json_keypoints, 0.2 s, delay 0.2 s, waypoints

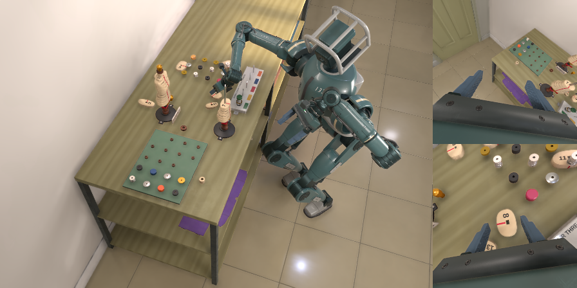R 412 -379 57, 16 -55 -82, -96 -28 0, 66. L 433 258 397, 72 -13 -68, -17 -98 0, 91. Base. Camera 1109 1055 1585, -27 -56 -78, -90 44 0
{"right": {"points": [393.1, -312.3, 155.6, 453.7, -366.7, 57.5, 371.3, -390.6, 57.4]}, "left": {"points": [346.5, 273.0, 479.0, 423.3, 202.9, 397.2, 442.7, 312.6, 397.3]}, "base": [0.0, 0.0, 0.000]}

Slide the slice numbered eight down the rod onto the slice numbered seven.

{"right": {"points": [395.2, -319.2, 130.1, 455.9, -373.4, 32.0, 373.5, -397.5, 31.9]}, "left": {"points": [345.6, 273.3, 478.6, 422.3, 202.9, 396.7, 441.3, 313.5, 396.3]}, "base": [0.4, 0.3, 0.000]}
